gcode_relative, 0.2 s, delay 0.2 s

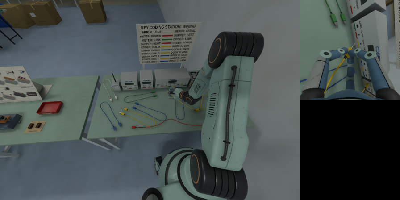R 522 -75 97, 73 25 -63, 57 -73 38, 6, tips 0 -14 146, 3 2 141, -13 9 146. Base. Head -11 56. Camera 39 196 767, 54 -11 -83, -19 -98 0

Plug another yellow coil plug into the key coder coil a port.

G91 G1 X26.3 Y-2.0 Z-20.7 A0.2 B-0.9 C-9.7 S0.0
M100 (middle) 0.5 -1.1 -0.5
